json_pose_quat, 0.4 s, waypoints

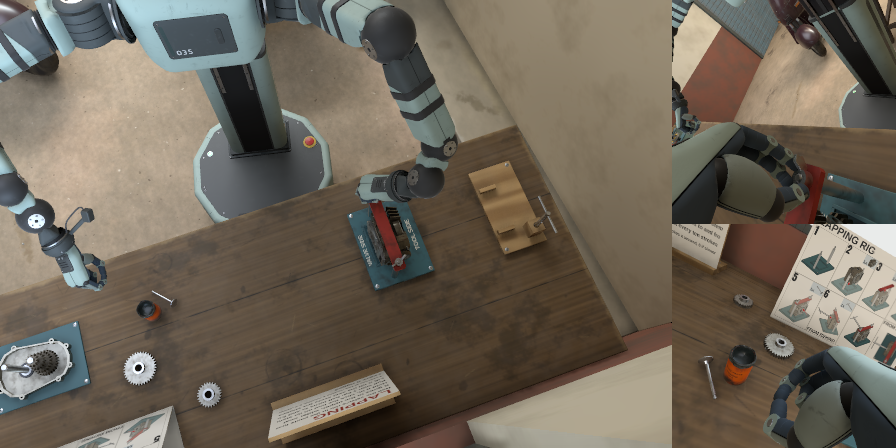R 540 -285 112, 0 37 -93, 100 -2 -1, 0, tips 14 33 90, 17 42 91, 6 37 57, -8 35 51. L 443 323 150, 0 0 -100, 35 93 0, 9, tips 13 -28 104, 20 -53 106, 5 -45 104, -8 -34 49. Base. Camera 879 213 1335, -31 2 -95, 12 99 -2
{"right": {"position": [0.540, -0.285, 0.112], "rotation": [0.136, -0.701, -0.687, -0.131], "gripper": 0.000, "thumb": [0.014, 0.033, 0.090], "index": [0.017, 0.042, 0.091], "middle": [0.006, 0.037, 0.057], "ring": [-0.008, 0.035, 0.051]}, "left": {"position": [0.443, 0.323, 0.150], "rotation": [0.001, 0.180, 0.984, -0.002], "gripper": 0.009, "thumb": [0.013, -0.028, 0.104], "index": [0.020, -0.053, 0.106], "middle": [0.005, -0.045, 0.104], "ring": [-0.008, -0.034, 0.049]}, "base": [0.000, 0.000, 0.000]}

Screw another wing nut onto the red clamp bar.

{"right": {"position": [0.537, -0.284, 0.113], "rotation": [0.135, -0.701, -0.688, -0.132], "thumb": [0.015, 0.036, 0.089], "index": [0.017, 0.040, 0.090]}, "left": {"position": [0.440, 0.324, 0.173], "rotation": [0.001, -0.243, 0.970, 0.004], "gripper": 0.016, "thumb": [0.013, -0.023, 0.104], "index": [0.020, -0.056, 0.105], "middle": [0.005, -0.053, 0.104], "ring": [-0.008, -0.034, 0.052]}, "base": [0.000, 0.000, 0.001]}
